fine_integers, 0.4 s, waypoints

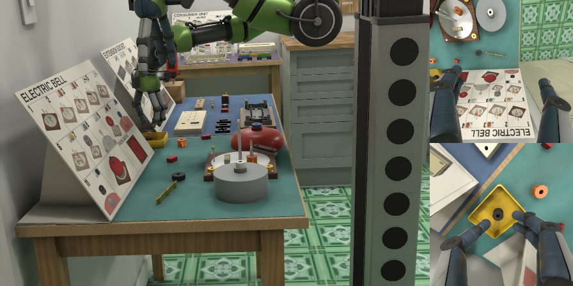R 513 -114 894, 0 0 -100, -77 63 0, 36, tips 0 -27 145, 12 26 147, -12 27 147. L 411 290 1114, 0 0 -100, 17 98 0, 126, tips 0 75 145, 12 -74 147, -12 -74 147. Base. Camera 242 1284 1255, 6 -95 -30, -100 -5 -6
51297,-11446,89372,-13404,28350,10,3635,0,-2710,14507,1152,2615,14655,-1151,2654,14655,41085,29002,111430,2739,31288,58,12610,0,7518,14543,1151,-7408,14653,-1152,-7408,14653,0,0,0

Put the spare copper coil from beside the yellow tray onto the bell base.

42256,-9303,87472,-5328,30936,-13,3652,0,-2641,14506,1151,2626,14649,-1151,2665,14649,41104,29009,111425,2739,31281,64,12610,0,7520,14542,1151,-7410,14652,-1151,-7410,14652,17,-2,-1
